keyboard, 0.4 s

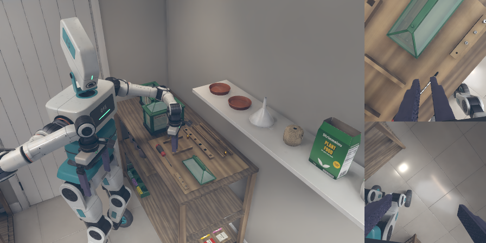R -332 817 797, 0 100 0, -32 0 -95, 128. L -43 1036 1260, -2 100 -1, -25 -2 -97, 20. Base. Camera 1159, 0 56 83, 100 0 0

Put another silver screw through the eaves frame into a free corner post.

L> d19 f44 s92 i1 q9 l1
